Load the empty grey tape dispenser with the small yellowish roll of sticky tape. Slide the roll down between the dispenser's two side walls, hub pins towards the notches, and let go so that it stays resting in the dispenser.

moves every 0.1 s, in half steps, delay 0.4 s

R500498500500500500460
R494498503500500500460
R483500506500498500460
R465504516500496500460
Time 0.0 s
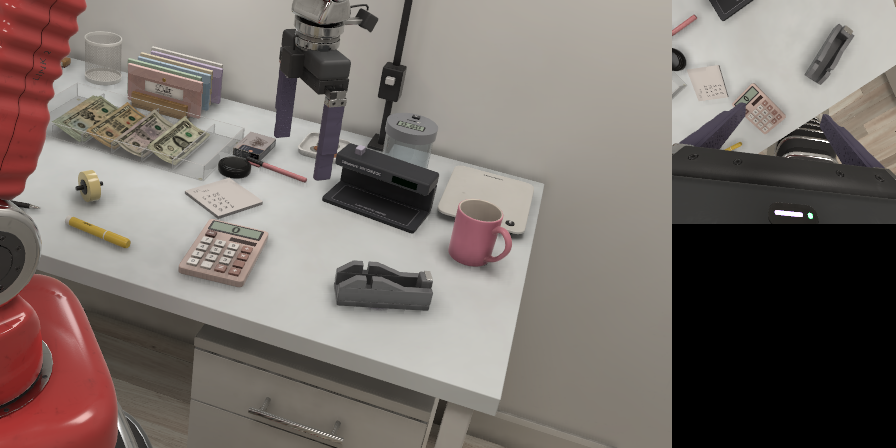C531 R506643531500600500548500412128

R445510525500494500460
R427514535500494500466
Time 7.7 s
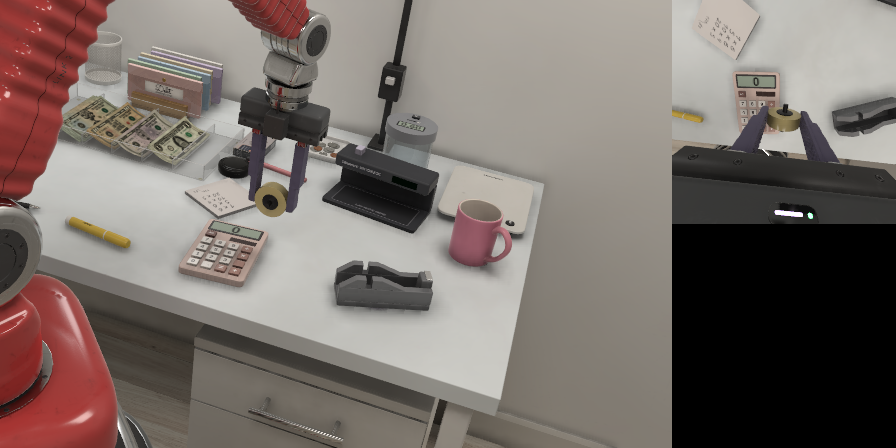C531 R500670538499600500596501472052

R587510465500478497500
R573514471500478497500
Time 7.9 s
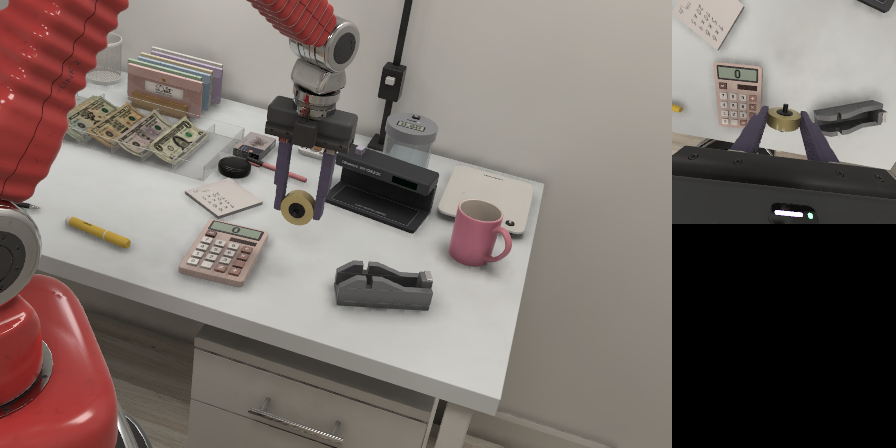C531 R511670534499600499598501480052

R558516475499478499500
R544518481500478500500
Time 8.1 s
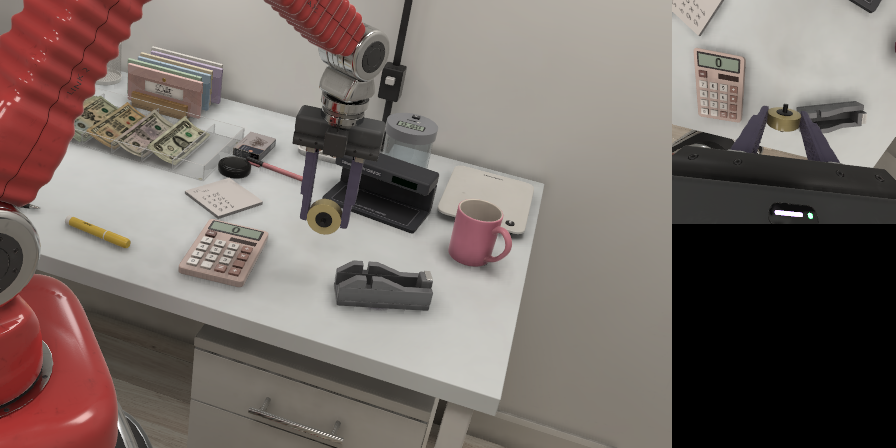C531 R521670531499600499599501487052

R531514488500482500500
R518510493501486499500
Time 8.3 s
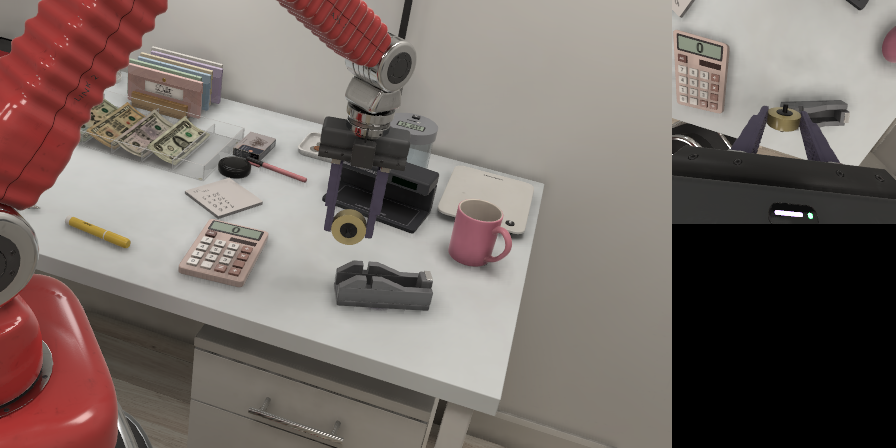C531 R531672527500600499600500495052

R508504497
hold
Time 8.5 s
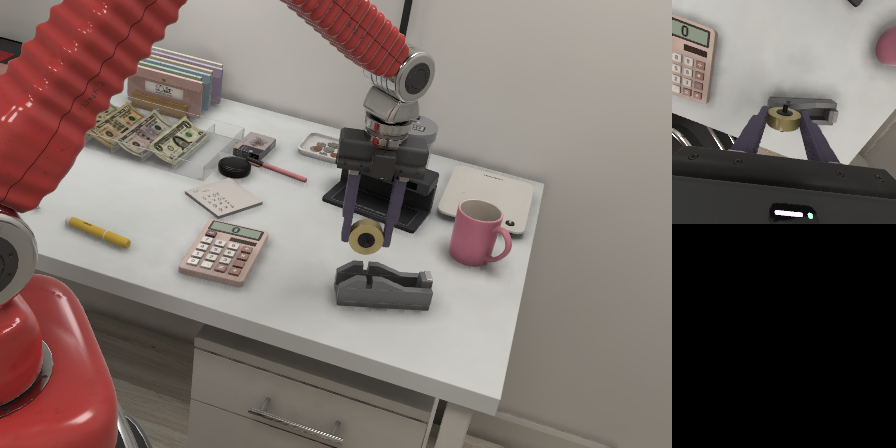C531 R537673525500600499600500503052

hold
hold
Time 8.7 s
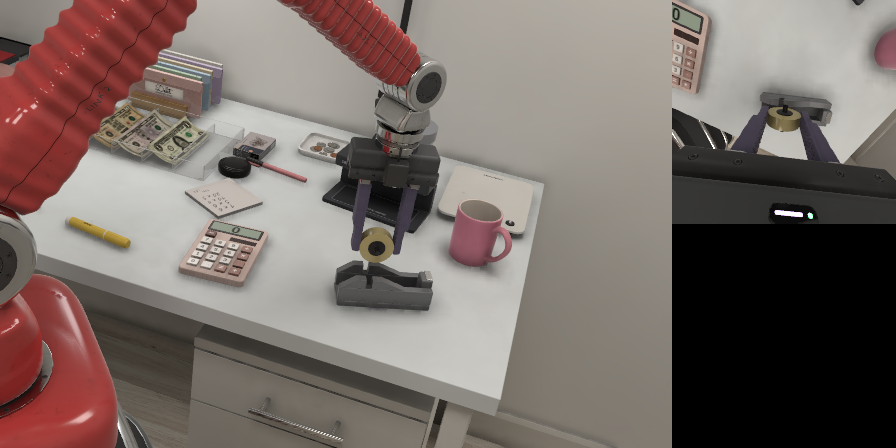C531 R540675524500600499600500510052

hold
hold
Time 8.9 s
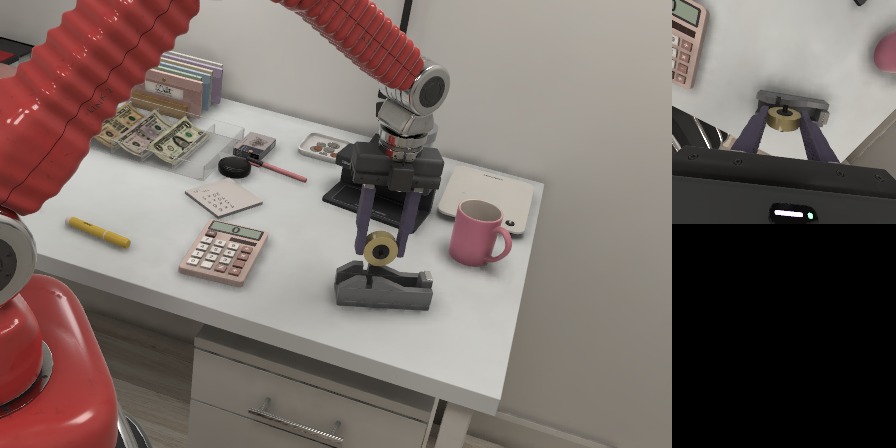C531 R542676523500600499599500513052

R497498497
R493498496
R490498493
R489498494
R490500493
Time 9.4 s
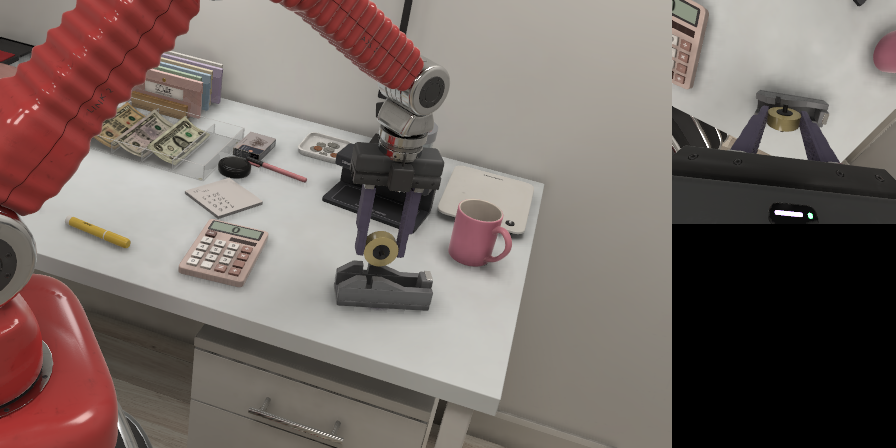C531 R542676523500600499599500513052

R491502494
R493504496
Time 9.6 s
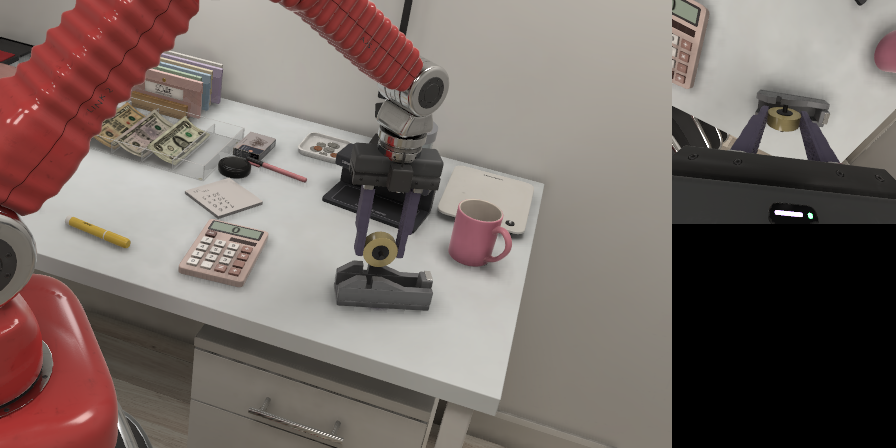C531 R541676523500600499599500513052

R494506497
R494508497
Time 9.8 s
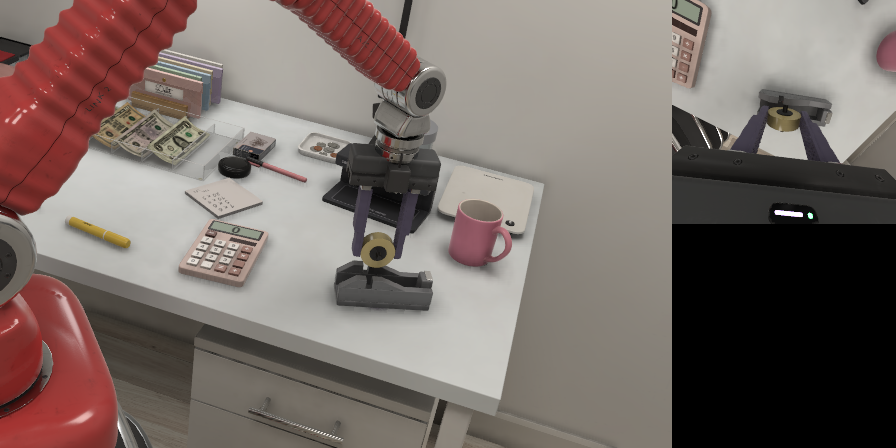C531 R540676522501600499599500513052

R497510497
R499510499
